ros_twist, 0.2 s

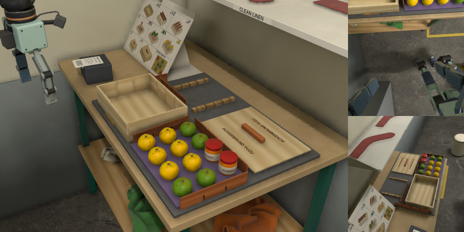R 376 264 262, 0 0 -100, 0 -100 0, 138. Base. Camera 108 -559 700, 55 64 -54, 76 -65 0

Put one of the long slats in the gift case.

twist: {linear: {x: 0.000, y: 0.000, z: 0.000}, angular: {x: 0.00, y: 0.00, z: 0.00}}
gripper: {position: 0.138}
cmd_vel: {linear: {x: 0.068, y: 0.064}, angular: {z: -0.06}}
